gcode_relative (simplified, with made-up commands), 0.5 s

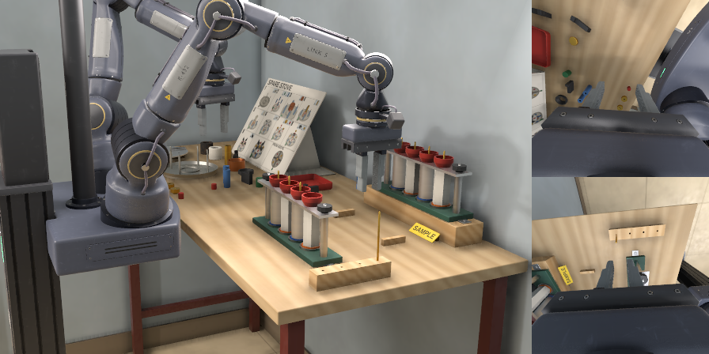R 453 -484 188, -1 1 -100, -100 0 1, 23. L 332 87 207, 0 0 -100, -96 -27 0, 57. Base. Camera -265 -1573 549, 40 88 -26, 91 -41 0

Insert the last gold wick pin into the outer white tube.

T1 G91 G1 X6.6 Y-23.5 Z-18.7
